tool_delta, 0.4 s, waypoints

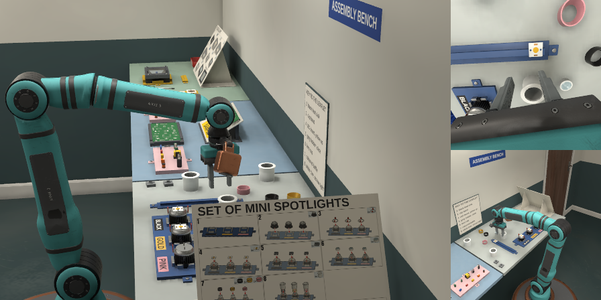R -23 777 1942, 0 100 -1, 95 0 31, 46. Base. Camera 858, 0 33 95, 100 1 0

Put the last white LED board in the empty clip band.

R535531534500501520500 B500500500
